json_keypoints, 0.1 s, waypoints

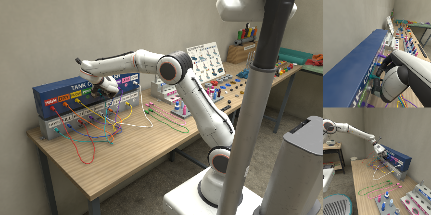R 825 89 164, 51 5 -86, 10 -99 0, 0, tips 24 53 155, 26 80 157, 9 64 88, -15 62 78, -32 60 71. Base. Camera -295 652 746, 66 -60 -46, -65 -76 6
{"arm": {"points": [764.0, 82.8, 266.9, 824.1, 99.2, 163.8, 826.1, 79.3, 163.8], "thumb": [24.4, 52.8, 154.9], "index": [25.6, 80.3, 157.4], "middle": [9.1, 64.3, 87.9], "ring": [-14.8, 62.0, 78.0], "little": [-31.9, 60.0, 71.3]}, "base": [0.0, 0.0, 0.000]}

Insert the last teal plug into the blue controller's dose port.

{"arm": {"points": [749.9, 81.0, 266.9, 809.9, 98.1, 163.8, 812.1, 78.2, 163.8], "thumb": [26.5, 56.7, 153.0], "index": [26.6, 74.3, 153.4], "middle": [9.0, 64.4, 88.6], "ring": [-14.8, 62.0, 79.0], "little": [-31.2, 59.6, 71.4]}, "base": [0.1, 0.2, 0.000]}
